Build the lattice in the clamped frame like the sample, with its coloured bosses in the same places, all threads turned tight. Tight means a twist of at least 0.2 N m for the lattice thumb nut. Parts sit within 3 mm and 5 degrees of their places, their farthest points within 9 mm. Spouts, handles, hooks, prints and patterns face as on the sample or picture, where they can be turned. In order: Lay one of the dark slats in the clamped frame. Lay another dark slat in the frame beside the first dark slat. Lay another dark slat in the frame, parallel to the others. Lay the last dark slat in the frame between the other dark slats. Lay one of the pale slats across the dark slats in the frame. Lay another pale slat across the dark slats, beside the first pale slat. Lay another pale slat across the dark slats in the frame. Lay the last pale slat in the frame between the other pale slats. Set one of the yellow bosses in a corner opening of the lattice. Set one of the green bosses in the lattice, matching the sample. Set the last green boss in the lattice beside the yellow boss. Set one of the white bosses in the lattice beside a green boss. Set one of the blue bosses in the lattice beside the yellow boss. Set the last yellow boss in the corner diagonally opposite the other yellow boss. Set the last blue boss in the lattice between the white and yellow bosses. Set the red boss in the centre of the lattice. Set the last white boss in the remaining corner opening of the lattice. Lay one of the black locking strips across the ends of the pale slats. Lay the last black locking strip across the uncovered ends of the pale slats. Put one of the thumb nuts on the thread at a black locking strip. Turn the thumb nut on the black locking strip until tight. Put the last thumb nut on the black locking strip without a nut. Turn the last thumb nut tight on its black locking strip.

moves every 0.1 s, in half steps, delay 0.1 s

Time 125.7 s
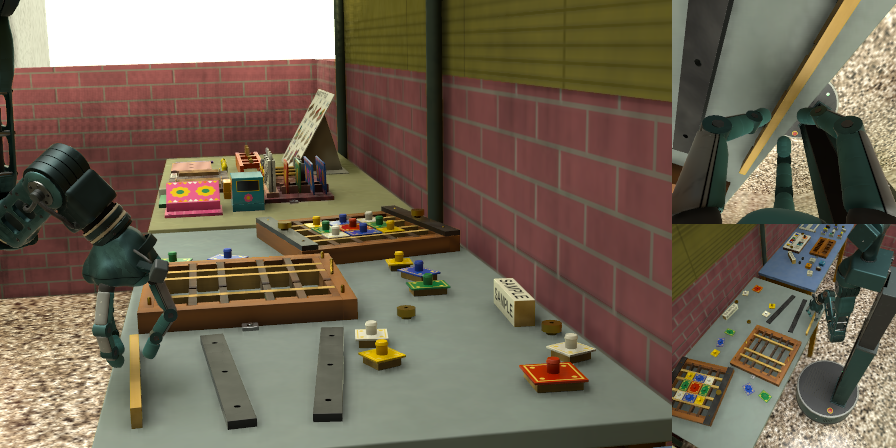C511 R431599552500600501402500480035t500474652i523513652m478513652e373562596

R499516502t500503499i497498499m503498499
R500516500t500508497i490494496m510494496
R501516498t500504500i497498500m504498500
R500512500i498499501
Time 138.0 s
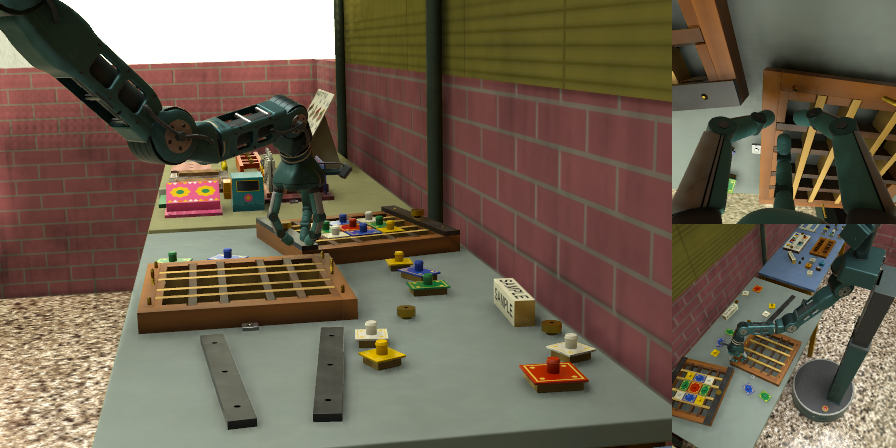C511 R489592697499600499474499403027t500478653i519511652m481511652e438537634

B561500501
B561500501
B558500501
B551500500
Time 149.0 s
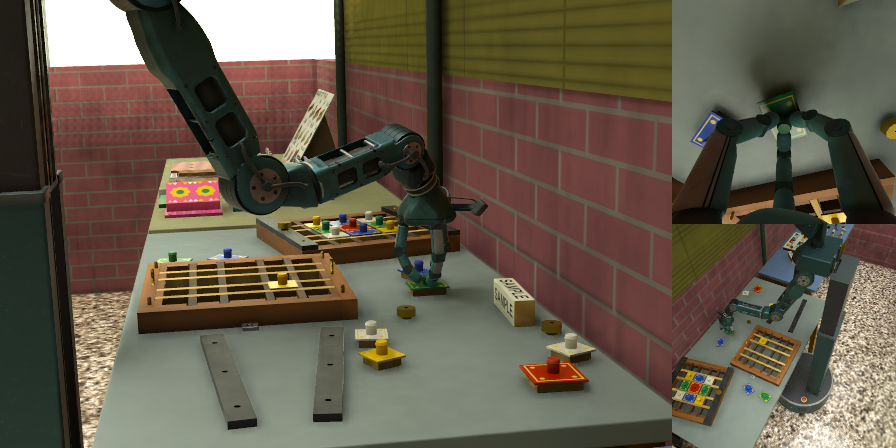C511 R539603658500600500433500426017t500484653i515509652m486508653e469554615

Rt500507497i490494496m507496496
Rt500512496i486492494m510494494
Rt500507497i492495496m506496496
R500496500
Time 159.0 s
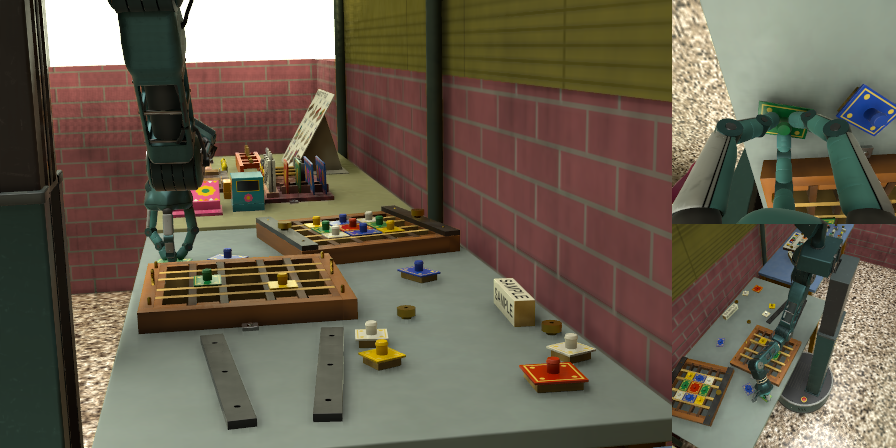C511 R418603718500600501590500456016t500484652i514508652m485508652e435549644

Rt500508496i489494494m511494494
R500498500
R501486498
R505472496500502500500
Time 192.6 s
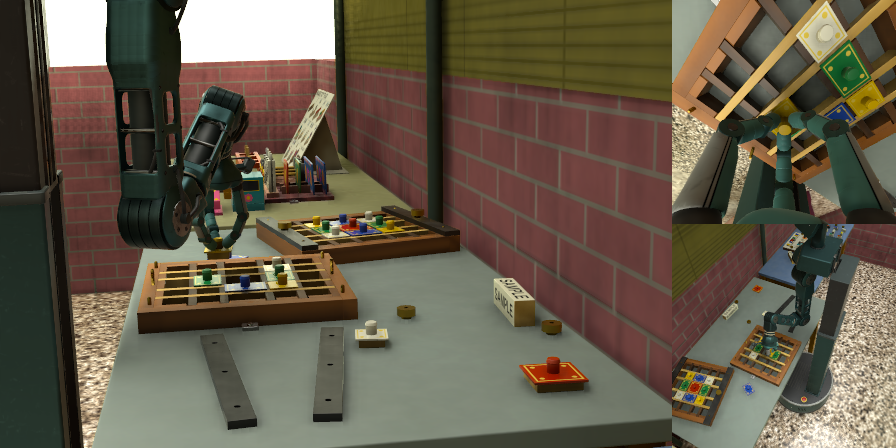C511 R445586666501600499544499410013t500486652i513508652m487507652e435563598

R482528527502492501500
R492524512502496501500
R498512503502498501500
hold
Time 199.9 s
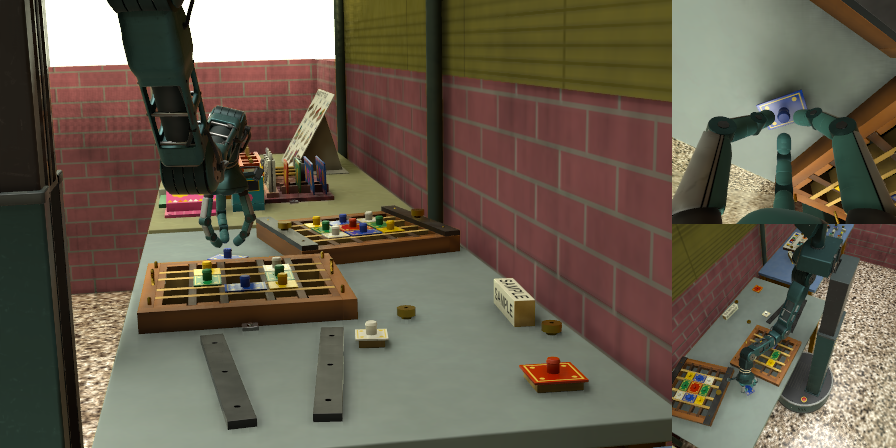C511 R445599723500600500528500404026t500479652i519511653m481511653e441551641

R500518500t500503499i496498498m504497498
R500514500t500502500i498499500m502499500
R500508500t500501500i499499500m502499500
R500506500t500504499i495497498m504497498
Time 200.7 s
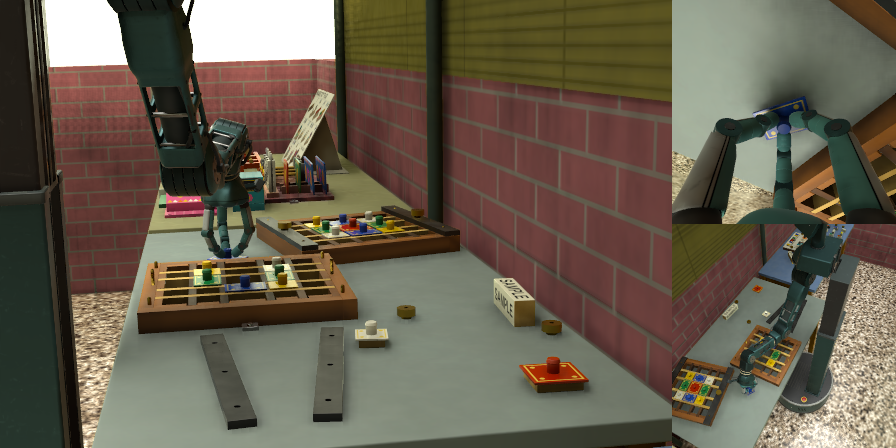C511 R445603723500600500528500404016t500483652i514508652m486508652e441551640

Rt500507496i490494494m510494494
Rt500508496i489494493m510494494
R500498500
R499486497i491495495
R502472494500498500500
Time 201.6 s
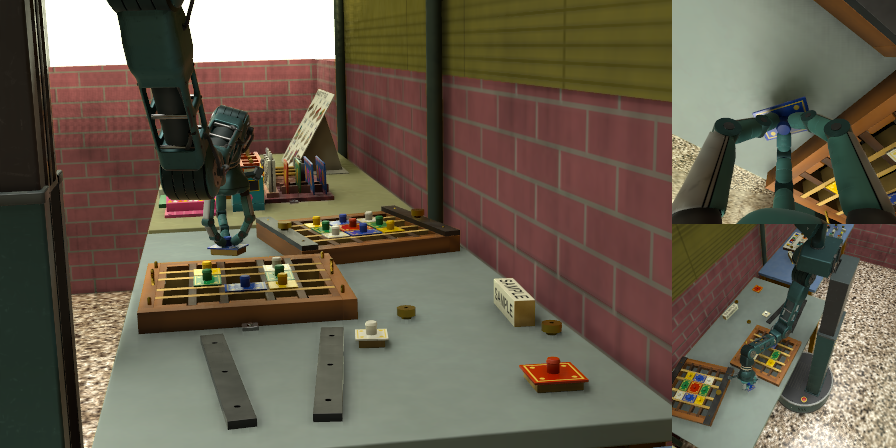C511 R446594716500600501535501406013t500485651i513507651m487507651e442554634

R523484400500468500500
R524488398501466498500
R524492398501466498500
R522496399500466500500
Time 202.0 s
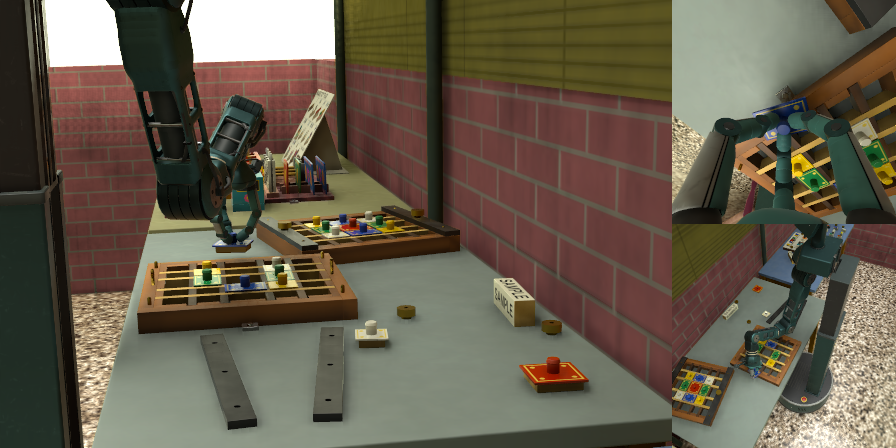C511 R451591695500600503556502417013t500485651i513507651m487507651e443560619

R519498410497470501500
R518500423497474501500
R513506444497480501500
R509510465498488499500
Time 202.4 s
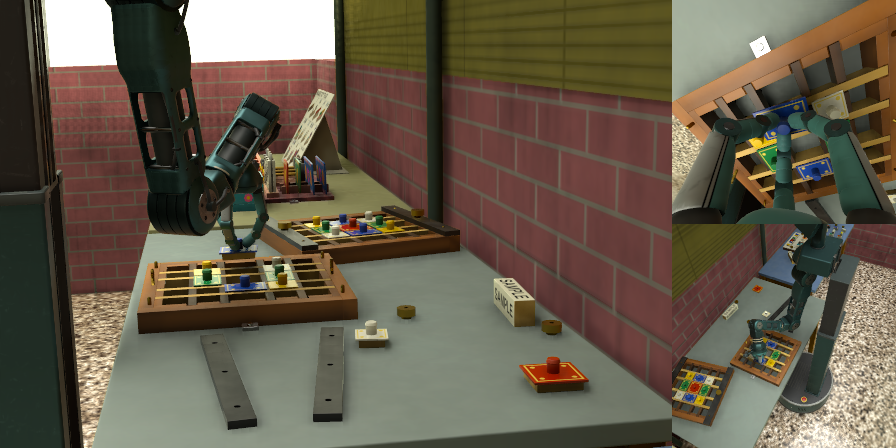C511 R456590676500600503572502431013t500485651i513507651m487507651e441562609

R504508483498494499500
hold
hold
hold
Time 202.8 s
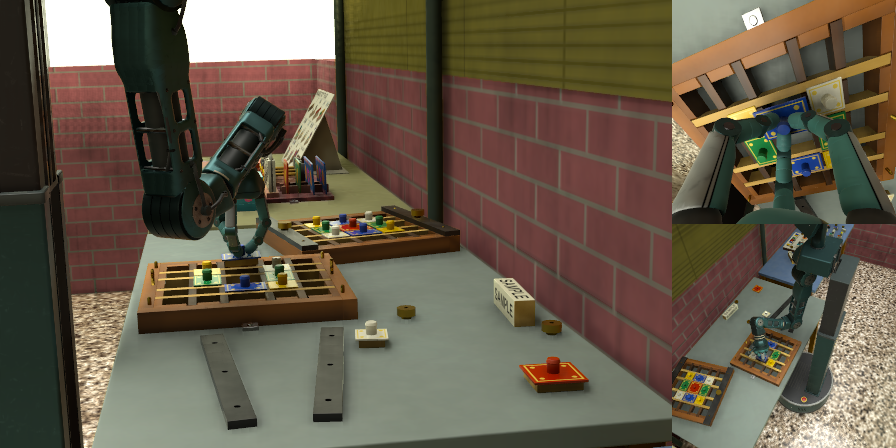C511 R456591673500600502575501434013t500485651i513507651m487507651e441562608

R502502501499500502500
R503506499498500506500
R503510499497498508500
R503512499
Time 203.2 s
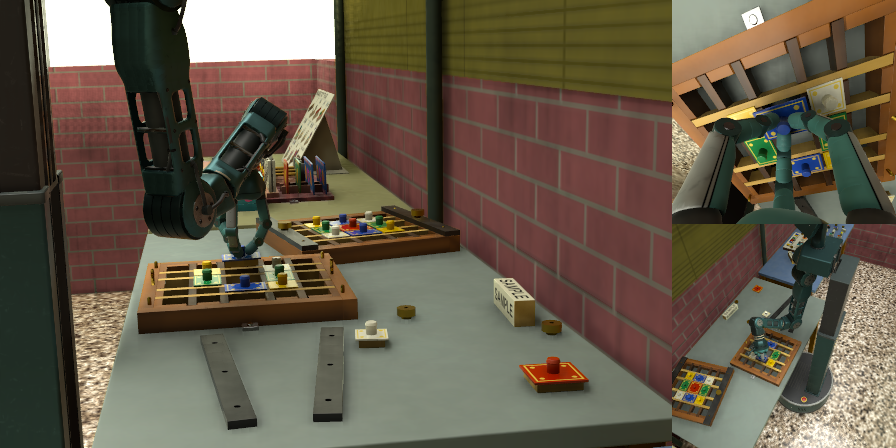C511 R457592673497600501575503434013t500485651i513507651m487507651e442562609

R500510500500500500500
R500510500
R500510500
R500510500
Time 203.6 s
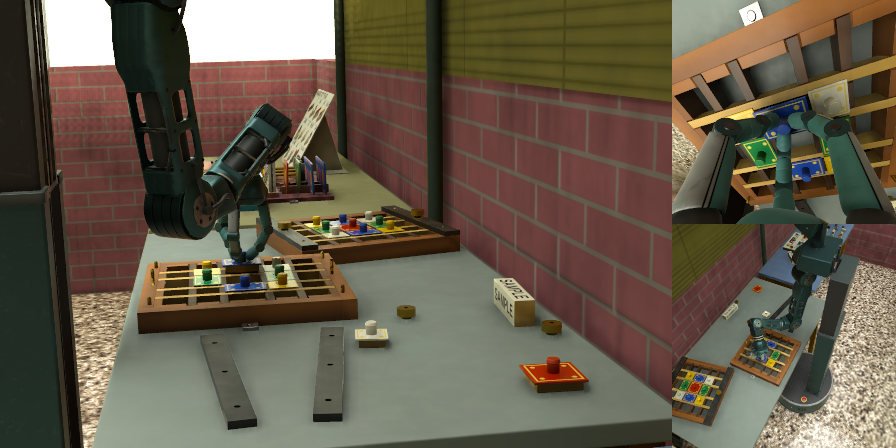C511 R457595673497600501576503435013t500485651i513507651m487507651e441562608

R500510500
R500512500
R500512500
R500510500
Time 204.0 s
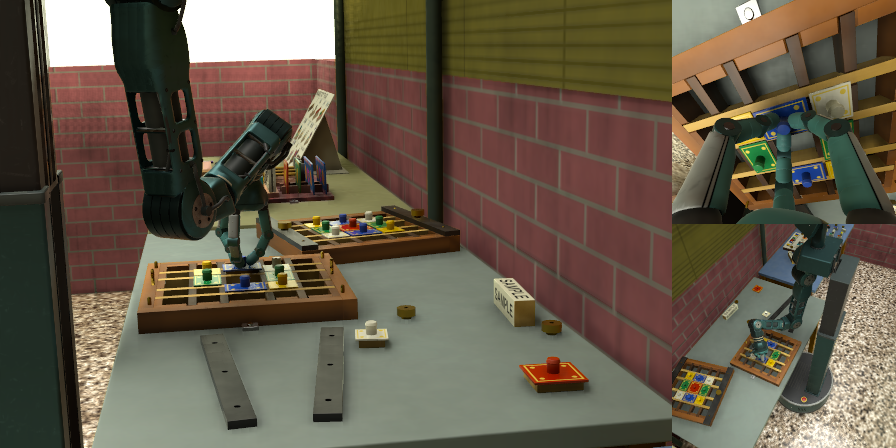C511 R457597673496600501575503434013t500485651i513507651m487507651e441562607

R498506499
hold
hold
hold
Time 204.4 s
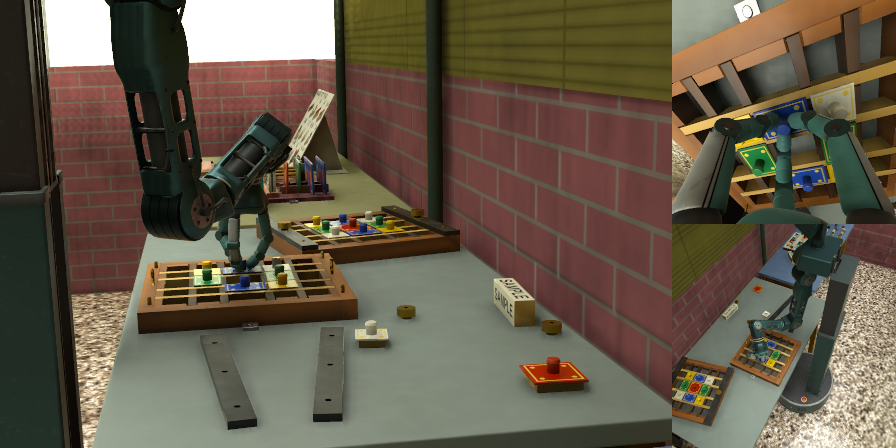C511 R457598673497600501575503434016t500483651i514508651m486508651e441562607

Rt500504498i495497497m505497497
Rt500501500i499500500m501500500
Rt500499500i501500500m499500500
Rt500498500i501501500m499501500
Rt500498500i502501500m498501500
Rt500498500i502501500m498501500
Ri502501500m498501500
Ri502501501m498501500
R500494500i502501501
R502482501i502501501
R505468496500502500500t500499500
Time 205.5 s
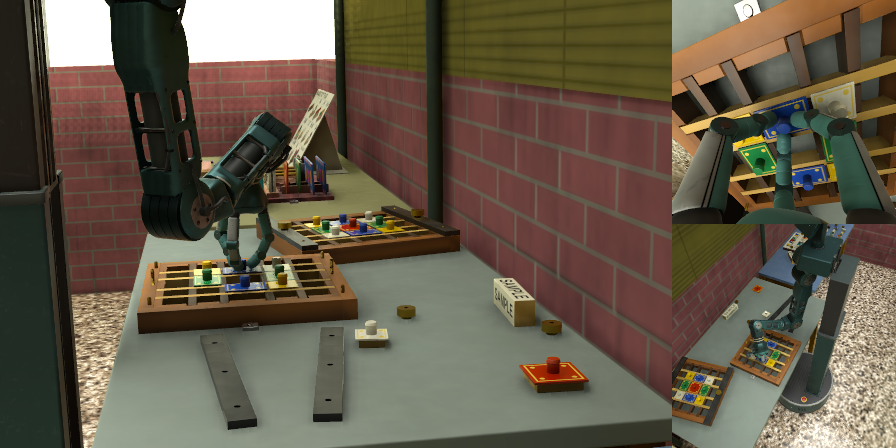C511 R457597673497600501575503434021t500481651i516509651m484509651e441562607

R511460488500506500500t500498501i502501501m498501501
R522464474500512500500t500497501
R538476458500520500500i502501501
R552490441499526497500m498501501
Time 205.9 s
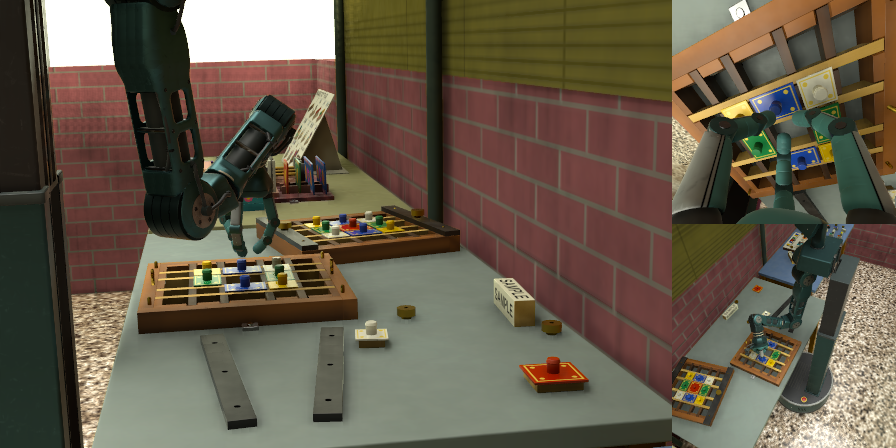C511 R462589668497600501569503428025t500479652i518510652m482510652e441562606

R561500430498530499500
R565504423498534499500
R568506420499536497500
R568506420499536497500
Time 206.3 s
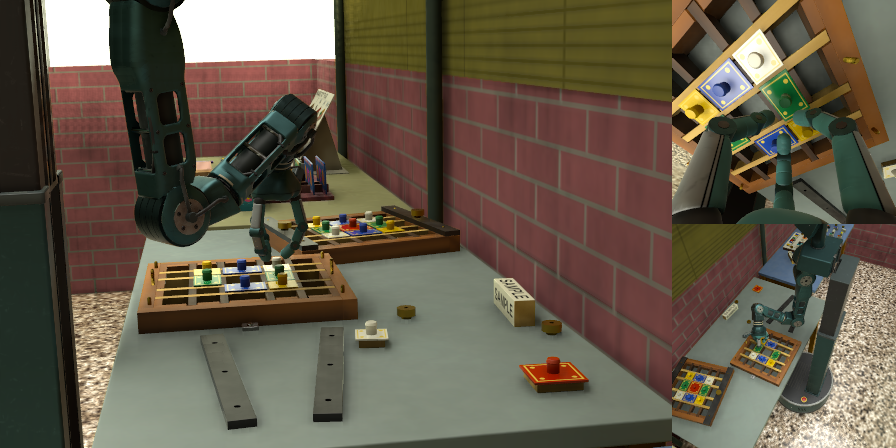C511 R476590651498600502549503413027t500478652i518511652m481511652e438563600

R566506422499536497500
R568508420498534499500
R570508419498536499500
R569506421498536496500
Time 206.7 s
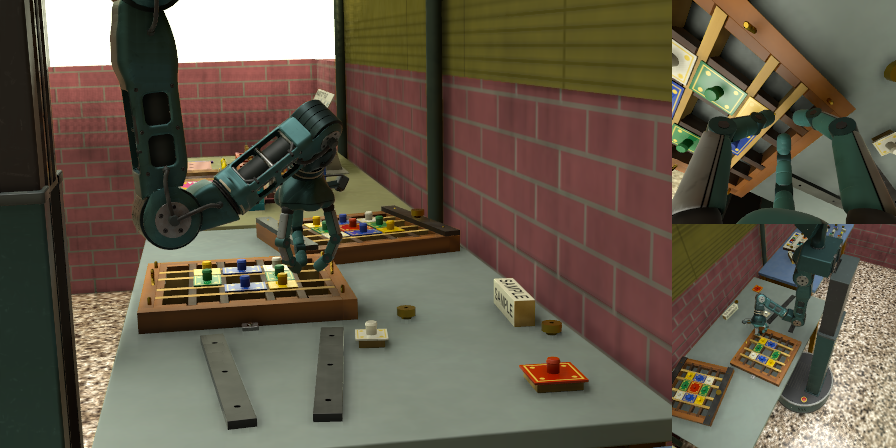C511 R490591634498600503524503403027t500478652i519511652m481511652e439563598

R568504420498534496500
R569504421498534499500
R569504421498534499500
R570504419498534499500
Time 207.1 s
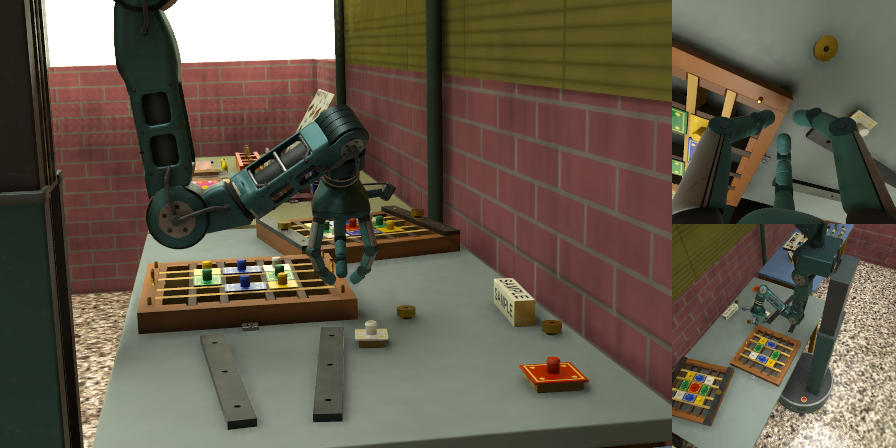C511 R505592617500600503498503400027t500478652i519511652m481511652e445562597

R568504420497534498500
R566504419496534499500
R566502419497534501500
R568500420498534499500
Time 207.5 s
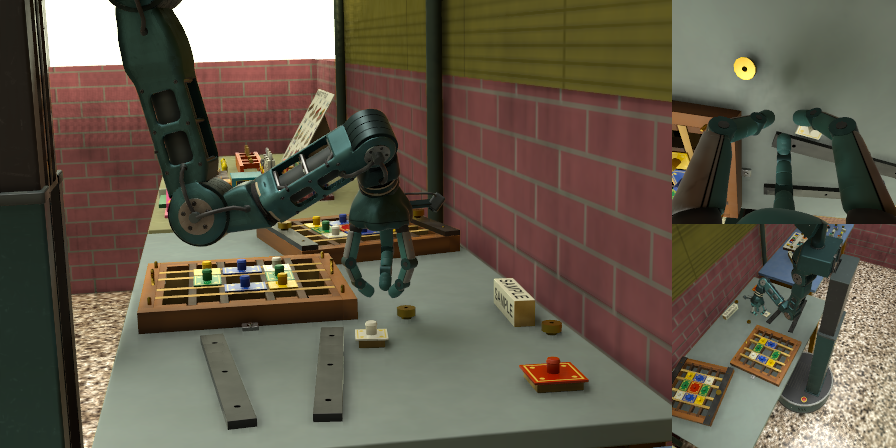C511 R520593599500600502472502404027t500478652i519511652m481511652e455560593

R568502420498534499500
R566502419497534501500
R565500421497534501500
R565500421498534499500
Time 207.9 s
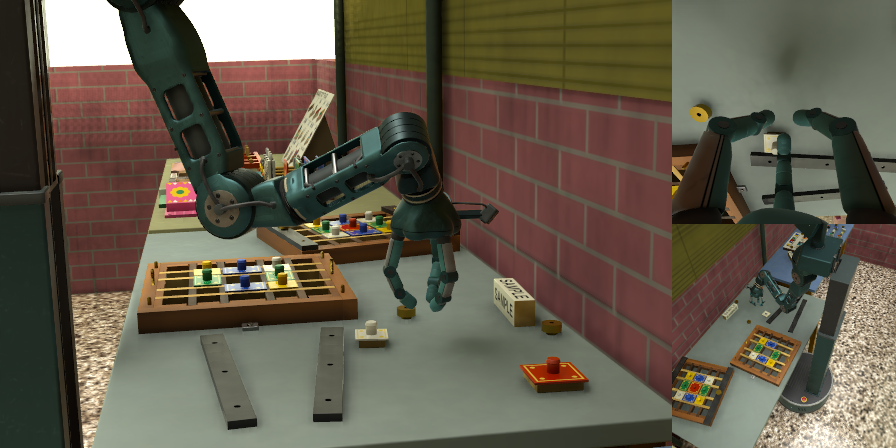C511 R535593581500600501448500414027t500478652i519511652m481511652e467556586

R566500419499534497500
R566500422499534497500
R566502422498534499500
R564502422500534500500
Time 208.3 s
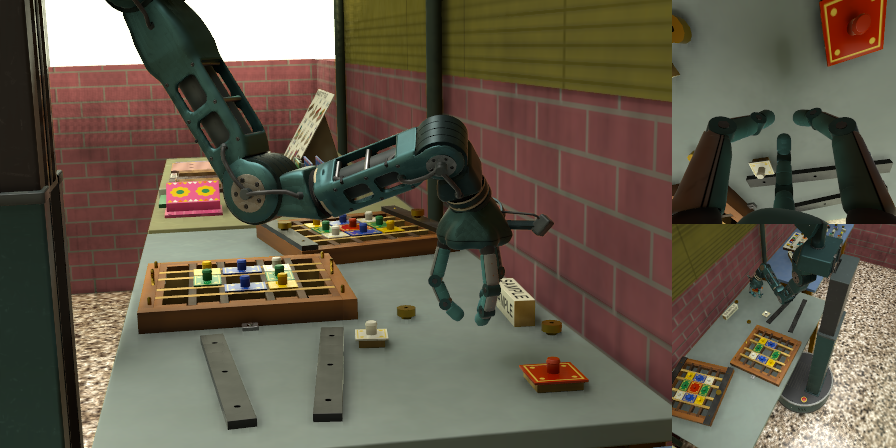C511 R549594564500600501428501431027t500478652i519511652m481511652e478549578

R565502421500534500500
R563502424497534501500
R553502434498530499500
R540504450498522499500
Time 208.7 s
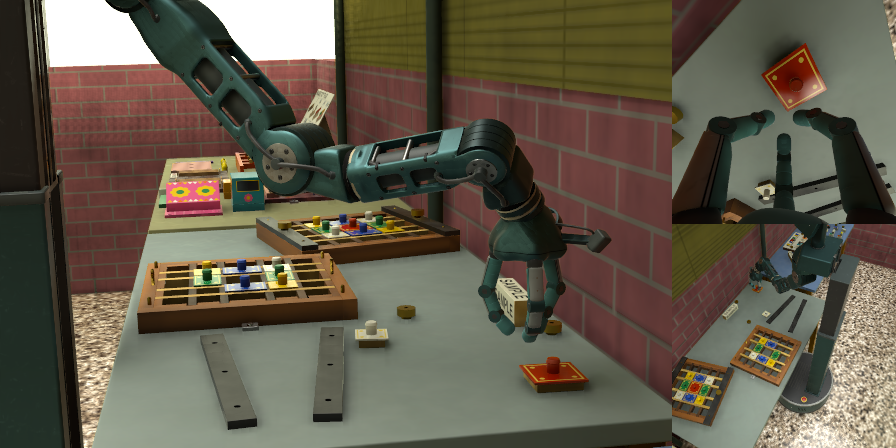C511 R562594547499600501413500451027t500478652i519511652m481511652e489537569

R529508467498514499500
R518508481498508499500
R507504493499504497500
hold
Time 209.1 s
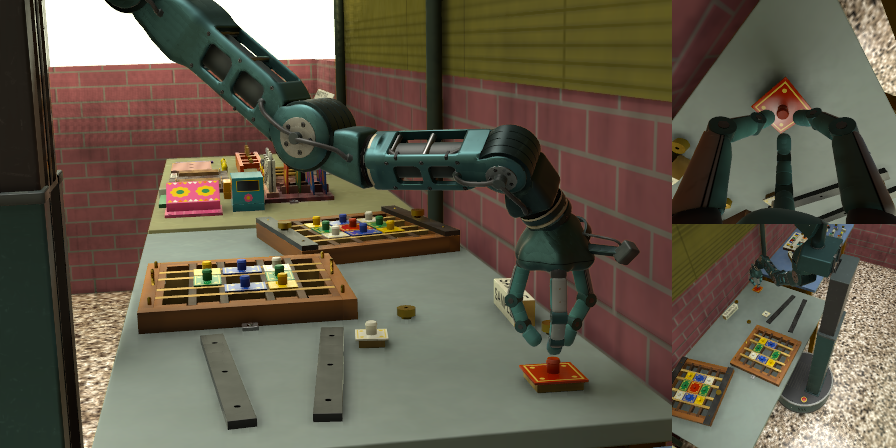C511 R567596542500600501409500458027t500478652i519511652m481511652e493531566

hold
hold
R501512503
R502522504497500501500m501500500
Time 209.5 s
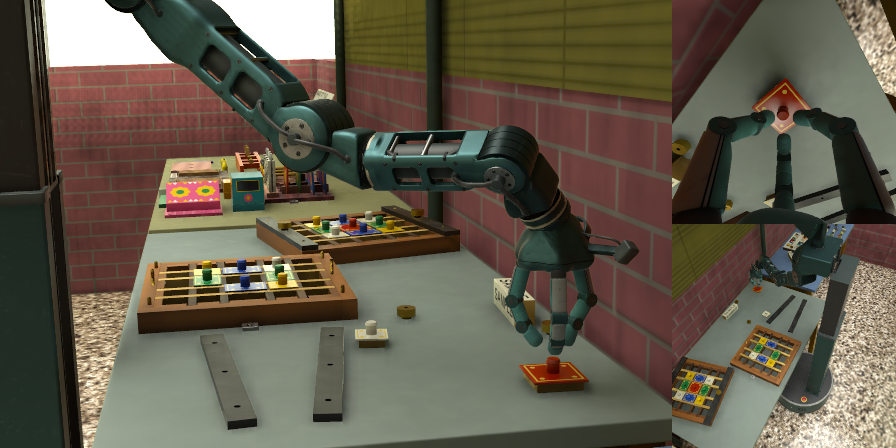C511 R567597542500600501409500458027t500478652i519511652m481511652e493532566

R502524504
R501524503t500503500i498499500m502499500
R500518500t500503499i497498499m503498499
R500512500t500506498i492495497m507496497
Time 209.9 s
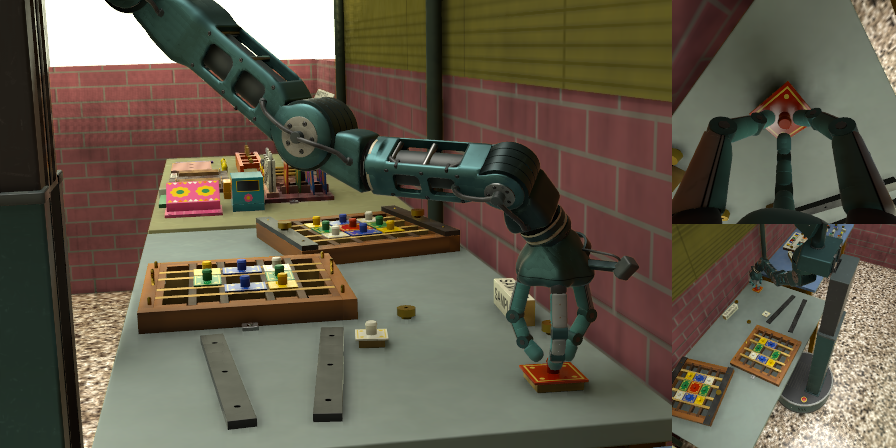C511 R567602543500600499409499458023t500480652i517510652m483510652e494531566

R500508500t500503500i497498500m503498500
R500506500t500501499i498499499m502499499
R500504500t500503499i495497498m505497498
R500502500t500507496i490495494m509495494
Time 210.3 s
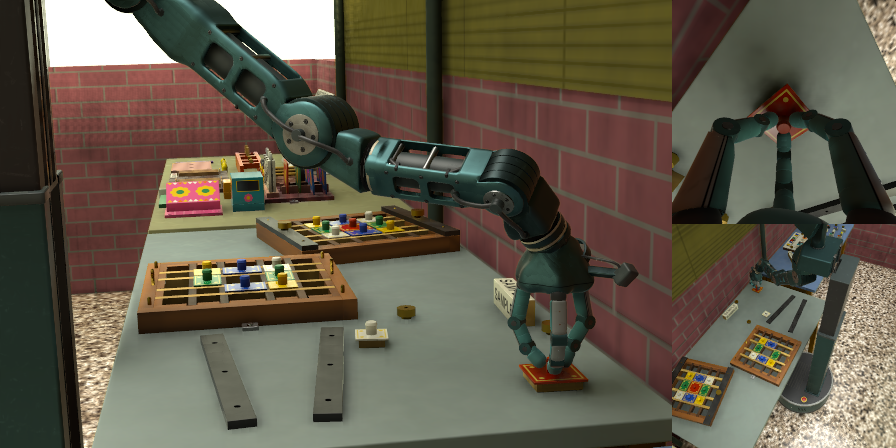C511 R567603543500600499409500458016t500483651i514508651m486508651e494530566

Ri491495495m509495495
Rt500507497i491495495
hold
R500500500
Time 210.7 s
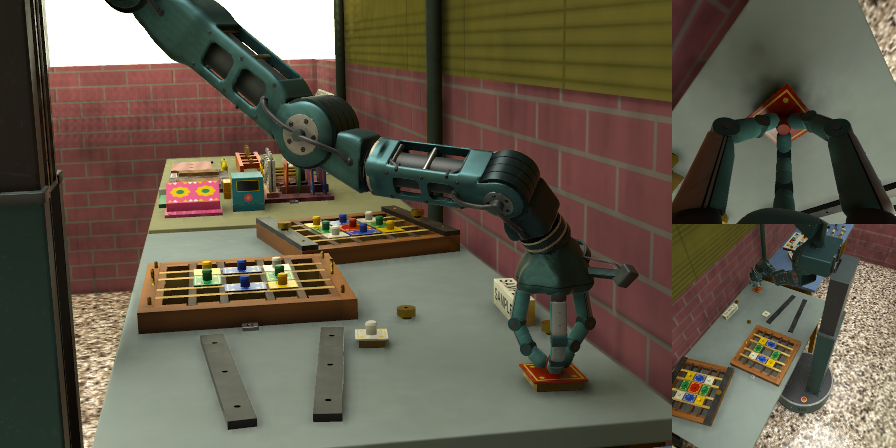C511 R567603543500600499409500458013t500484651i513507650m487507650e494530566

hold
R500498500
R497486501
R494474506500498500500
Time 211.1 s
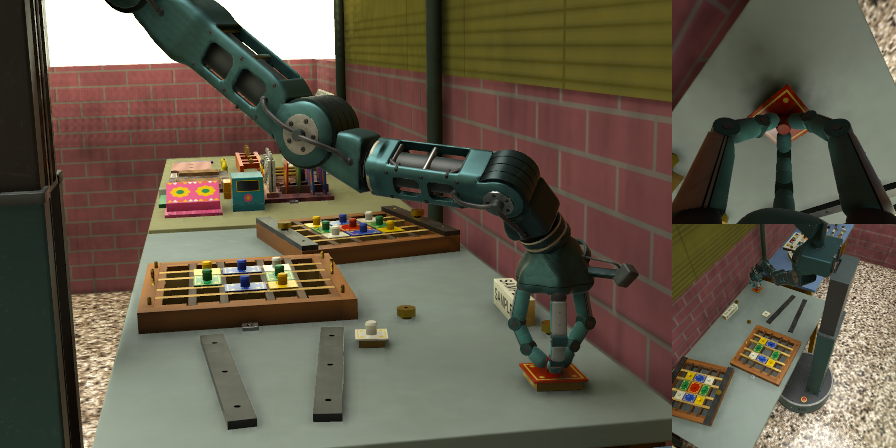C511 R567602543500600499409500458013t500484651i513507650m487507650e494531566

R481464521500492500500
R465460539500484500500
R447468558500476500500
R434478571500472500500
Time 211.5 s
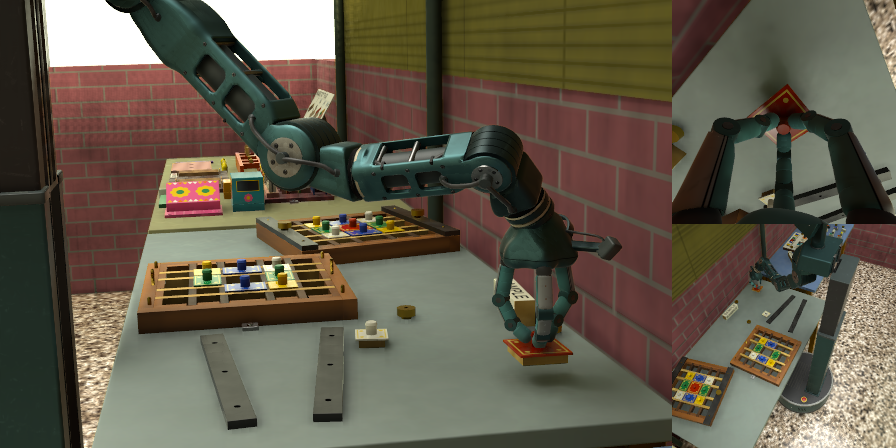C511 R560594550501600499415500448013t500484651i513507650m487507650e486541572

R426486578502468501500
R427492581501466503500
R427494581501468503500
R427494581502468501500
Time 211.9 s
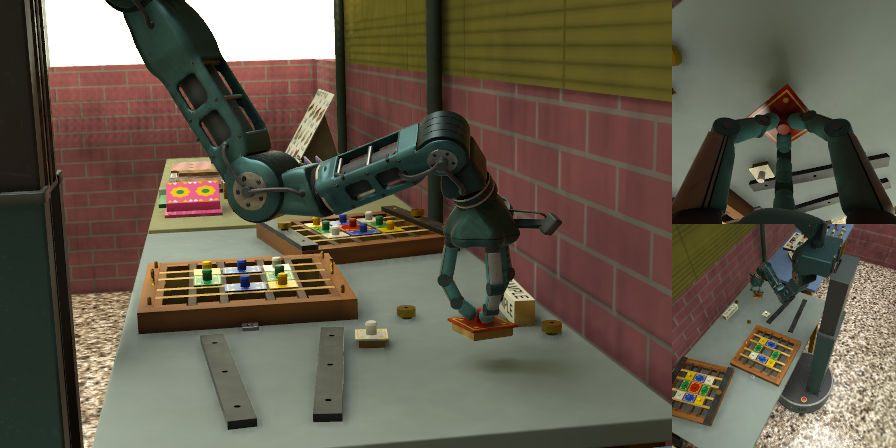C511 R544592568501600499429500429013t500484651i513507650m487507650e473552581

R427494581502468501500
R427494581502468501500
R425494580502466501500
R425494580503466502500
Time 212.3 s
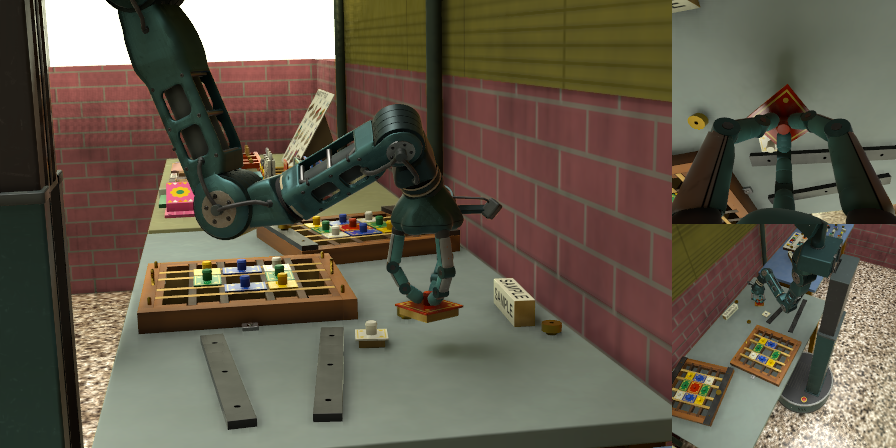C511 R527590585501600499449500414013t500484651i513507650m487507650e460559589

R427496581503468502500
R427496581502468501500
R425494580500468500500
R425492580502468501500
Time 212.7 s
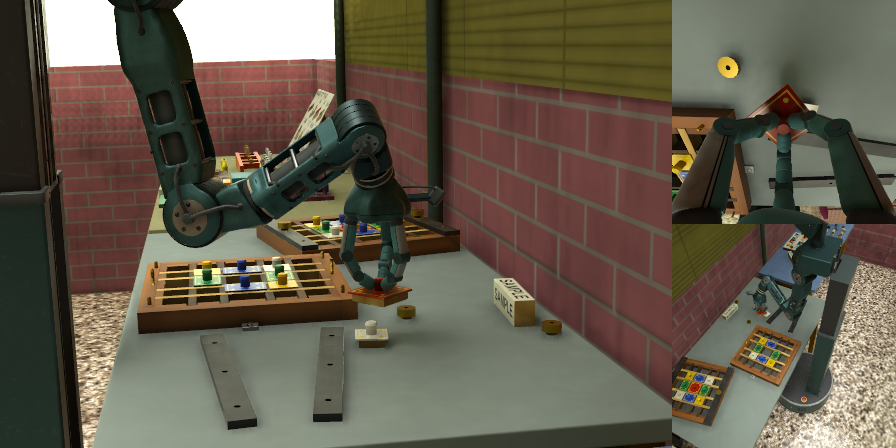C511 R511589602502600500471500404013t500484651i513507650m487507650e447562595

R425494580502468501500
R428494579502468501500
R427494581502468501500
R427494581502468501500
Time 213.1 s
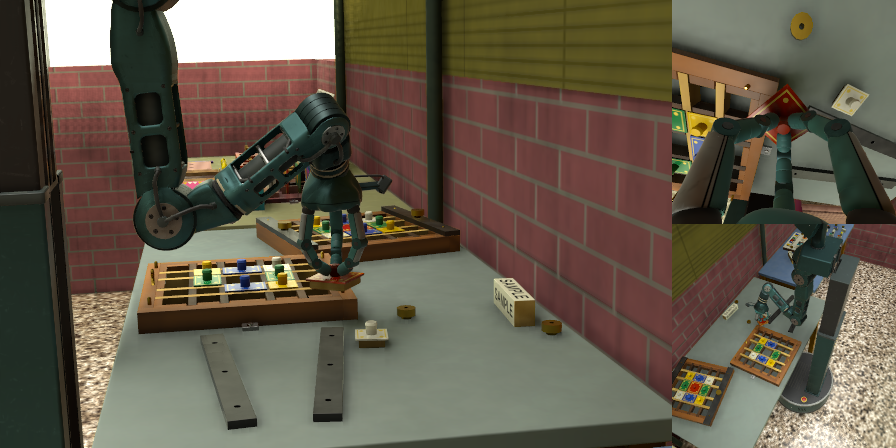C511 R495587620501600500495500400013t500484651i513507650m487507650e436563597

R428494579502468501500
R428494579502468501500
R427494581502468501500
R427494581503468502500
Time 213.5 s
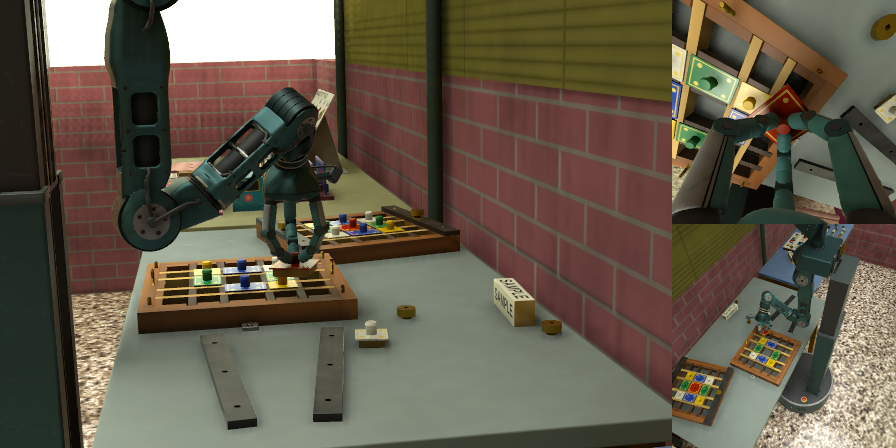C511 R478586637502600500520500402013t500484651i513507650m487507650e430562595

R428496579503468502500
R429500578502470501500
R439510570502474501500
R452520554501480503500
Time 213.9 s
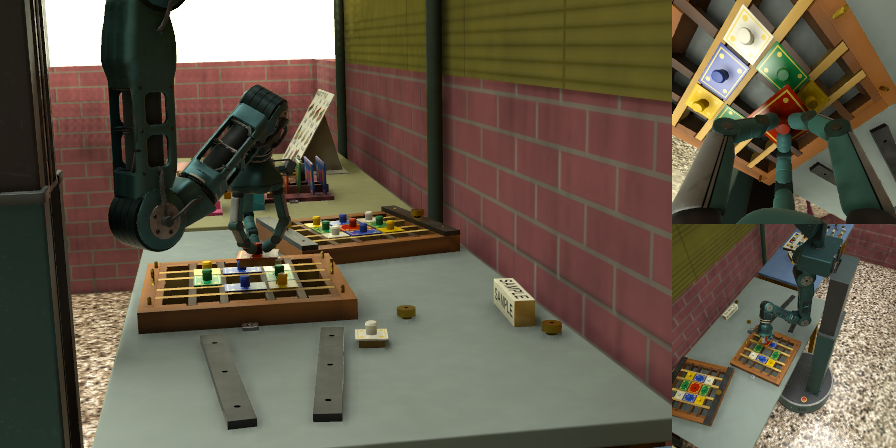C511 R463586653501600500541500409013t500484651i513507650m487507650e432562594

R471528533501488503500
R488528518502494501500
R496516509
R498504503502498501500
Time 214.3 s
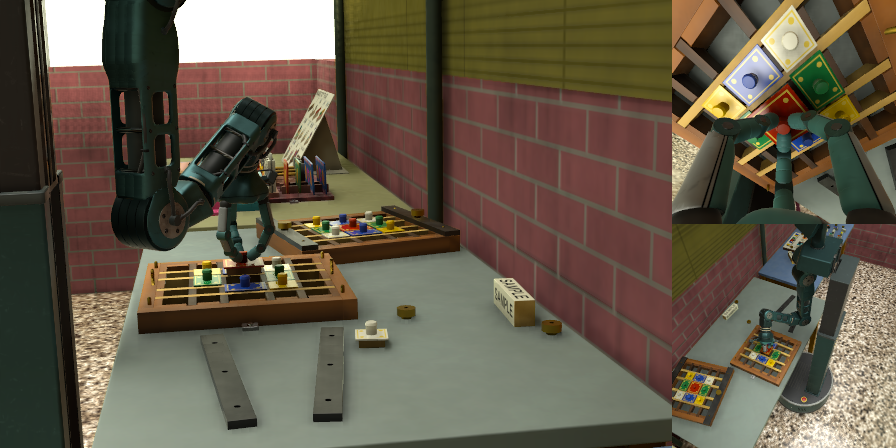C511 R459591658500600500547500412013t500484651i513507650m487507650e432562594

hold
hold
R501502498
R501506498
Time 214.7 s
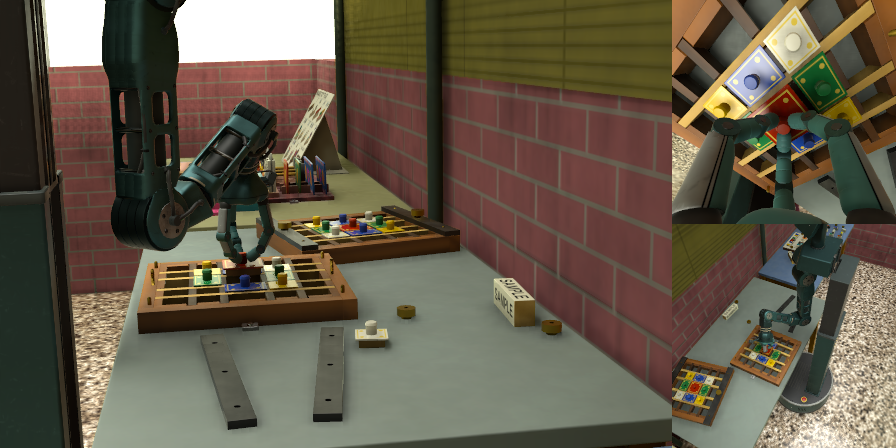C511 R459591658500600501547501412013t500484651i513507650m487507650e432562593

R500508500501500498500
R500510500
R500510500501498498500
R501510498
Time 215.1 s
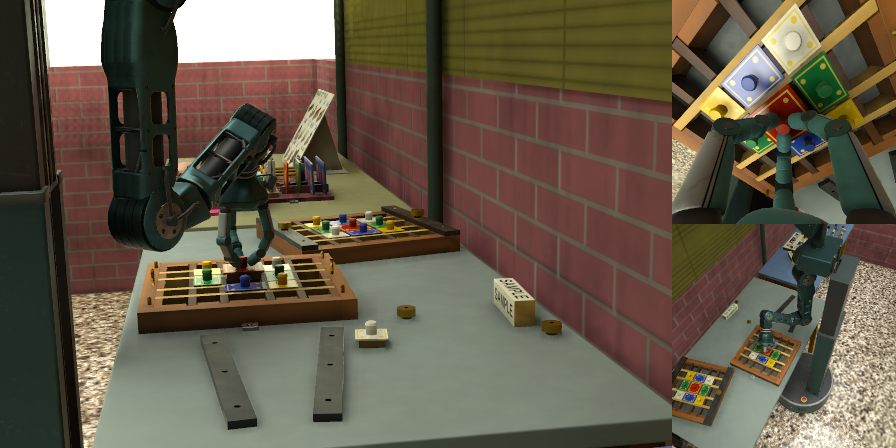C511 R459594658501600501548501412013t500484651i513507650m487507650e431562592

R500510500
R500510500
R500510500t500508497i492495496m507495497
R500512500
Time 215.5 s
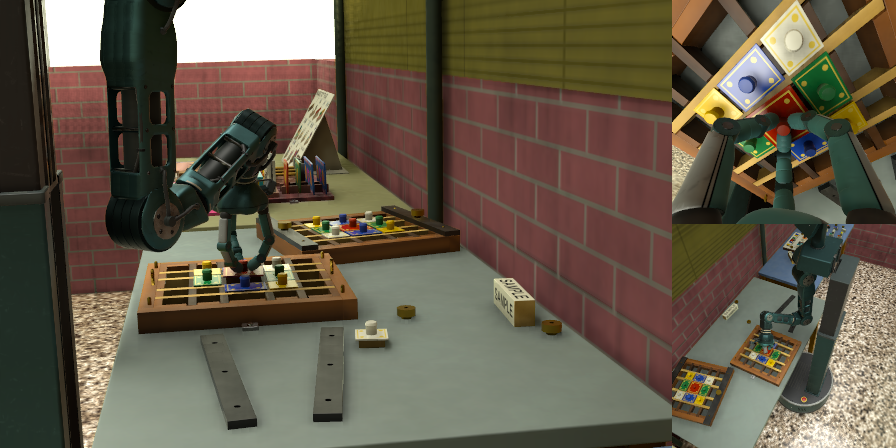C511 R459596658501600502548501412013t500485651i513507650m487507650e431562591

R498514499
R500512500
hold
R500502500
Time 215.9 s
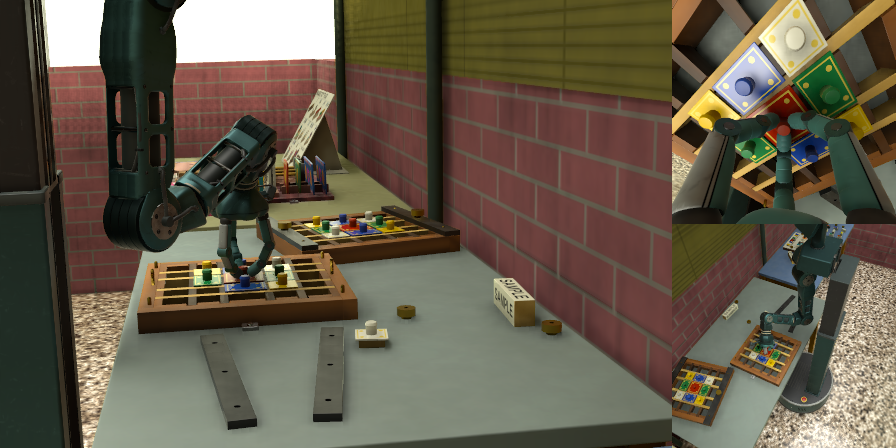C511 R459598658501600501548501412013t500485651i513507651m487507651e430562591

hold
R500500500
hold
Rt500504498i495497498m504497498
Rt500501500i499500500m501500500
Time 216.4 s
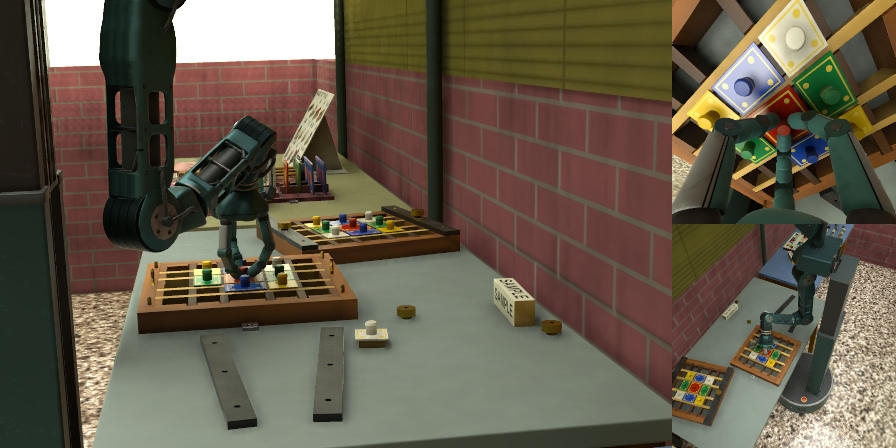C511 R459598658501600501548501412013t500485651i513507651m487507651e430562591

Rt500499500i501500500m499500500
Rt500498500i501501500m499501500
Rt500498500i502501500m498501500
Rt500498500
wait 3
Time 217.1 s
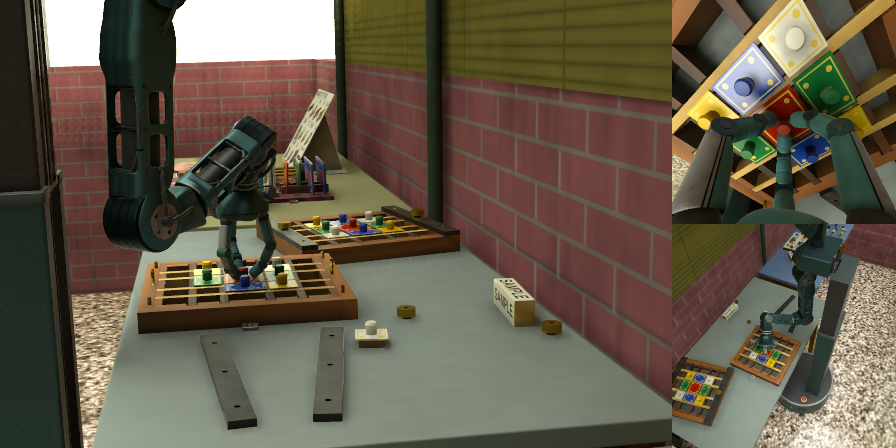C511 R459598658501600501548501412020t500481651i515509651m485509651e430562591

hold
R500498500
R500488500e500488500
R500474500t500499500i501501500m498501500e500472500
R500462500t500498501i502501501m497501501e500460500
R500452500t500498501i503502501e502458501
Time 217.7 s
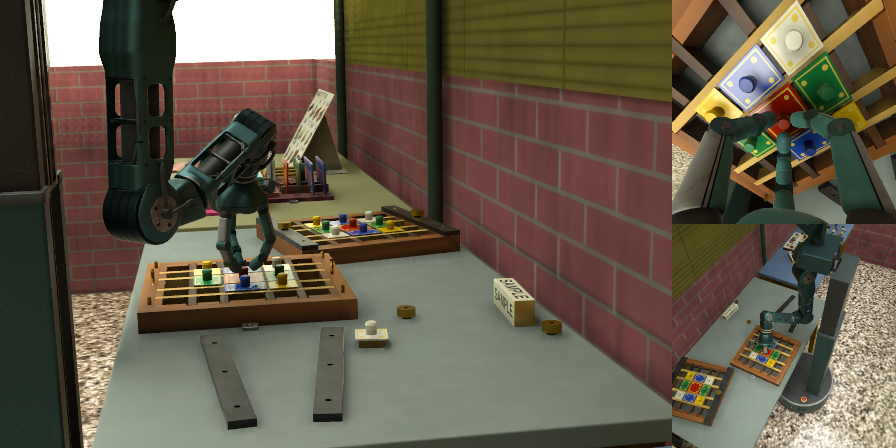C511 R459593658501600501548501412022t500480652i516509652m483510651e430557591

R500448500t500498501m498501501e502458504
R500452500e502460504
R500460500t500499500e500460500
R500460500e500460500
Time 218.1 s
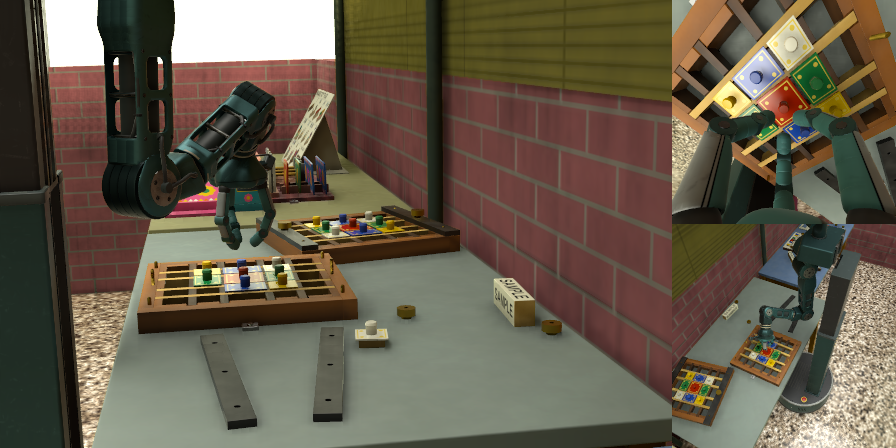C511 R459582658501600501548501412026t500479653i518511652m482510652e431548591

R500460500e500460500
R500462500e500460500
R500464500e500460500
R500462500e500460500
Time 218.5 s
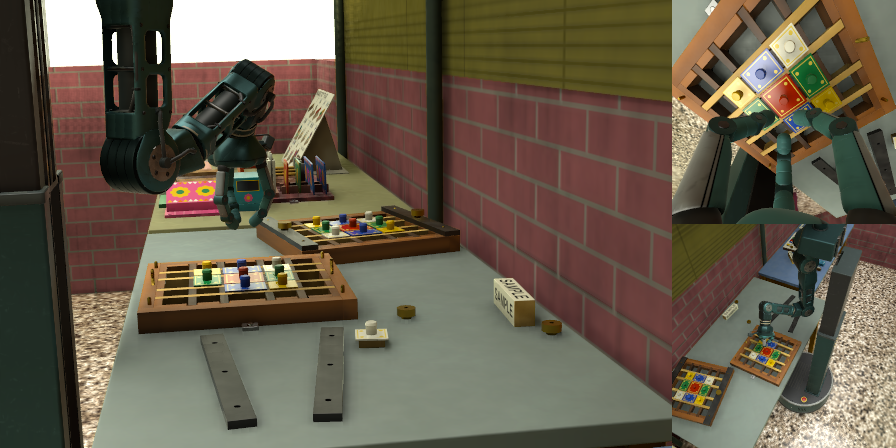C511 R459574658501600501548501412026t500478652i519511652m482511652e431539591

R500460500e500460500
R500466500e498460499
R500478500e498464496
hold
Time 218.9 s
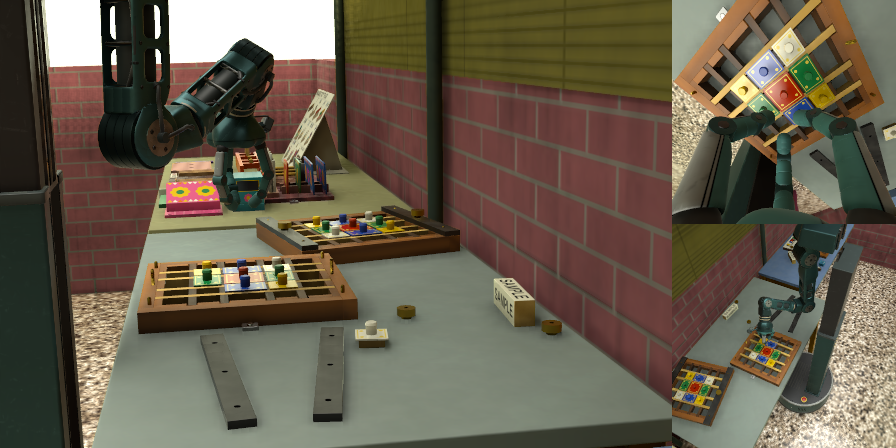C511 R459566658501600501548501412026t500478652i519511652m482511652e430531591

hold
hold
hold
hold
R508504488500504500500
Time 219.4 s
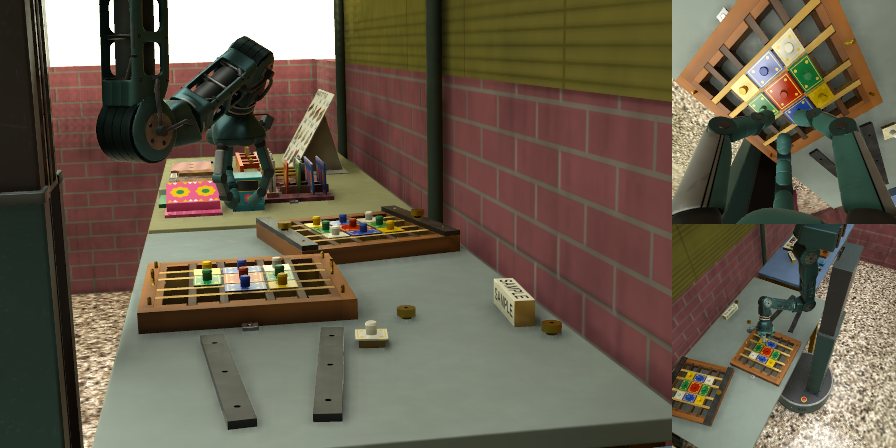C511 R459566658501600501548501412026t500478652i519511652m482511652e430530591

R517508475500508500500
R528514461500514500500
R539520449500518500500
R549526437500522500500
